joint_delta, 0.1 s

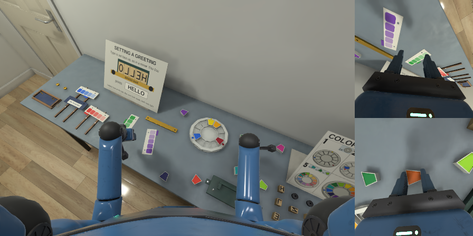R joints 12 -7 103 -20 -89 -110, 396 -362 23, 4 -36 -93, -99 -13 0, 36. L joints 3 -6 118 0 -90 4, 467 236 109, 36 2 -93, -11 99 -2, 53. Torso joints 735. Base. Head 0 57. Camera 100 0 848, 54 0 -84, 0 -100 0

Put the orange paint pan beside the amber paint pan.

R500500513500489496490 B500500500 E500500
